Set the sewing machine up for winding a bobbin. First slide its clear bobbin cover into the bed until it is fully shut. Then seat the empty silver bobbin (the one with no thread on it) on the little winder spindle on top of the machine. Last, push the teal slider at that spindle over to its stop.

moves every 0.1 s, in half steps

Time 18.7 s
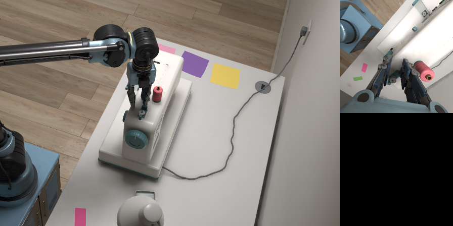C551 R515822519500600501596500526030

hold
R496486505
R494472511
R482448516
R470428517500500500540
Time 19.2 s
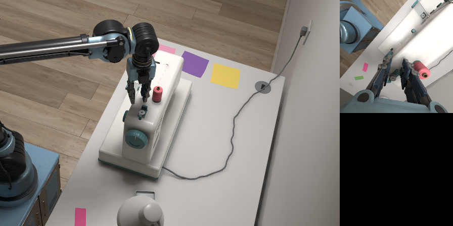C551 R514817521500600500596500526030

R456414519500500500540
R449412518500500500540
R445414517500500500540
R449422518500500500540
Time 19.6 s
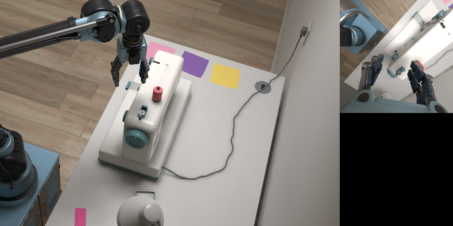C551 R505799524500600500596500526084

R460442514500500500536
R474464510
R486482504
hold
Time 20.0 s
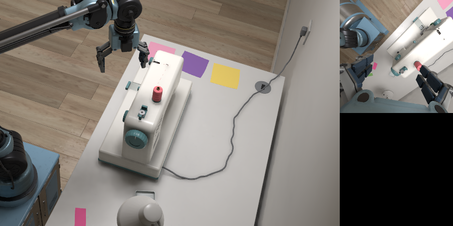C551 R499791526500600500596500526120

hold
hold
hold
hold
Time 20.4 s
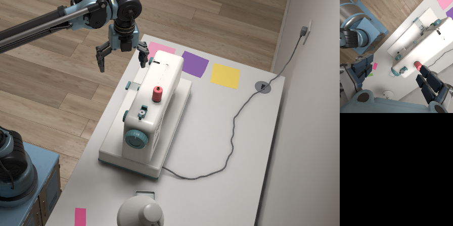C551 R499790526500600500596500526120

hold
hold
hold
hold
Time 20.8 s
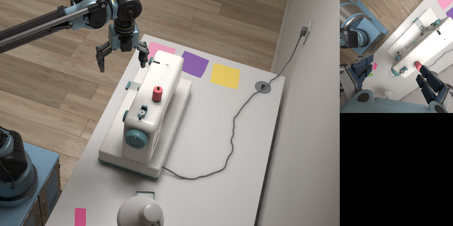C551 R499790526500600500596500526120

done
